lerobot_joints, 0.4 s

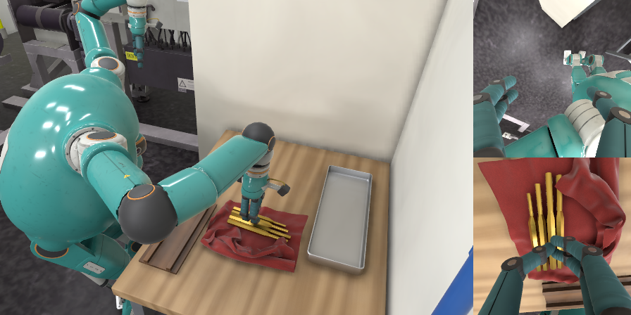R joints 110 103 -77 120 -75 87 -9, 421 -356 925, 0 0 -100, -63 -77 0, 0, tips 0 -4 144, 12 6 146, -12 6 146. L joints 103 128 -28 134 -30 112 -39, 197 327 1101, -10 -1 -99, -1 -100 1, 106, tips 0 62 145, 12 -61 146, -12 -61 146. Torso joints 385. Base. Camera 209 -950 1583, 21 77 -60, 97 -26 1
{"right_j1.pos": 109.9, "right_j2.pos": 103.0, "right_j3.pos": -77.1, "right_j4.pos": 119.6, "right_j5.pos": -75.0, "right_j6.pos": 86.6, "right_j7.pos": -8.7, "right_grip.pos": 0, "right_thumb_x.pos": 0.0, "right_thumb_y.pos": -4.2, "right_thumb_z.pos": 143.9, "right_index_x.pos": 11.5, "right_index_y.pos": 5.7, "right_index_z.pos": 145.6, "right_middle_x.pos": -11.5, "right_middle_y.pos": 5.5, "right_middle_z.pos": 145.6, "left_j1.pos": 103.0, "left_j2.pos": 128.4, "left_j3.pos": -27.5, "left_j4.pos": 133.5, "left_j5.pos": -30.1, "left_j6.pos": 112.4, "left_j7.pos": -39.0, "left_grip.pos": 84, "left_thumb_x.pos": 0.0, "left_thumb_y.pos": 62.2, "left_thumb_z.pos": 145.3, "left_index_x.pos": 11.5, "left_index_y.pos": -61.5, "left_index_z.pos": 146.1, "left_middle_x.pos": -11.5, "left_middle_y.pos": -61.3, "left_middle_z.pos": 146.3, "t1.pos": 385.1, "forward.pos": 0.0, "left.pos": 0.0, "turn_left.pos": 0.0}

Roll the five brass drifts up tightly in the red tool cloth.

{"right_j1.pos": 114.4, "right_j2.pos": 91.9, "right_j3.pos": -77.9, "right_j4.pos": 114.1, "right_j5.pos": -75.0, "right_j6.pos": 89.1, "right_j7.pos": -2.9, "right_grip.pos": 0, "right_thumb_x.pos": 0.0, "right_thumb_y.pos": -2.2, "right_thumb_z.pos": 143.9, "right_index_x.pos": 11.5, "right_index_y.pos": 4.7, "right_index_z.pos": 145.6, "right_middle_x.pos": -11.5, "right_middle_y.pos": 4.5, "right_middle_z.pos": 145.6, "left_j1.pos": 103.0, "left_j2.pos": 128.5, "left_j3.pos": -27.8, "left_j4.pos": 133.7, "left_j5.pos": -30.2, "left_j6.pos": 112.2, "left_j7.pos": -39.1, "left_grip.pos": 85, "left_thumb_x.pos": 0.0, "left_thumb_y.pos": 62.9, "left_thumb_z.pos": 145.1, "left_index_x.pos": 11.5, "left_index_y.pos": -60.9, "left_index_z.pos": 146.5, "left_middle_x.pos": -11.5, "left_middle_y.pos": -61.3, "left_middle_z.pos": 146.2, "t1.pos": 386.1, "forward.pos": 0.0, "left.pos": 0.1, "turn_left.pos": 0.0}
